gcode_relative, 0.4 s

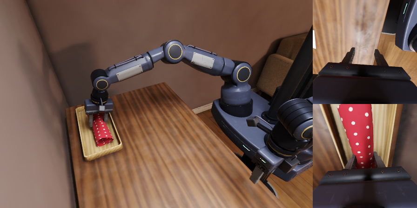R 724 -314 874, 24 0 -97, 97 -1 24, 49. L 329 208 968, 0 0 -100, -100 -4 0, 60. Base. Camera 730 330 1463, -33 -70 -63, -90 43 0

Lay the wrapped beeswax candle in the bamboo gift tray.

T1 G91 G1 X0.0 Y0.0 Z0.0 A0.0 B0.0 C0.0 S68.2
